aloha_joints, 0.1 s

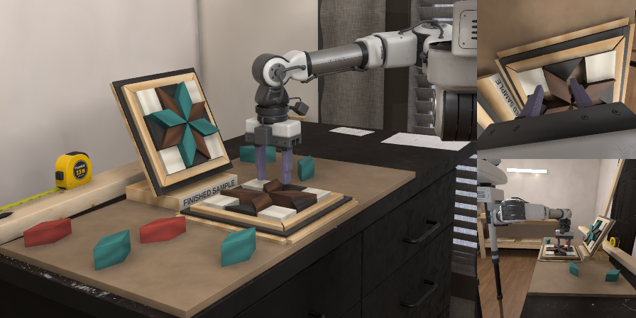R joints 66 101 -90 122 -81 85 -34, 650 -34 72, 0 -1 -100, -100 1 0, 52. Torso joints 688. Base. Camera -95 1076 460, 58 -77 -25, -80 -59 -4
[1.148, 1.767, -1.567, 2.124, -1.407, 1.477, -0.593, 0.47, 0.688, 0.000, 0.000, 0.000]

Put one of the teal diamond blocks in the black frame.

[1.224, 1.769, -1.550, 2.064, -1.384, 1.502, -0.707, 0.47, 0.688, 0.000, 0.000, 0.000]
